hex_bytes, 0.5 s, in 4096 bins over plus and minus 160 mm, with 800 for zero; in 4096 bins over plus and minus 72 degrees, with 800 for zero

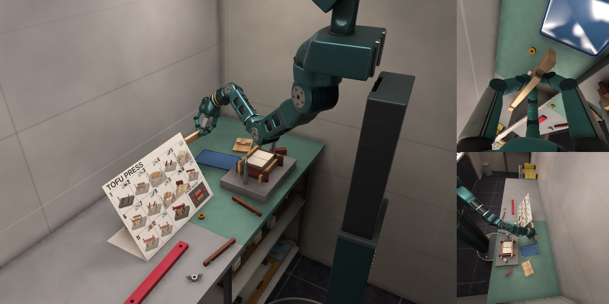R -126 799 1466, -38 92 -7, 76 27 -59, 17, tips 0 -14 153, 15 9 154, -16 9 154. Base. Camera 1001, 0 53 85, 100 1 0

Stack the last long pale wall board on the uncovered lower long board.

B23CB06617AB822817FCF800800800800800800800800800800800800
